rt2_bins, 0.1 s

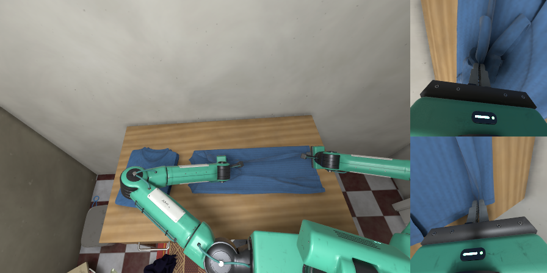R 607 -204 32, 57 6 -82, 82 9 57, 4. L 526 273 41, 57 5 -82, -82 -8 -57, 3. Base. Camera 57 242 1049, 53 11 -84, 9 -99 -8

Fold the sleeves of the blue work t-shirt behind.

0 128 128 128 128 128 128 250 128 128 128 128 128 128 251 128 128 128
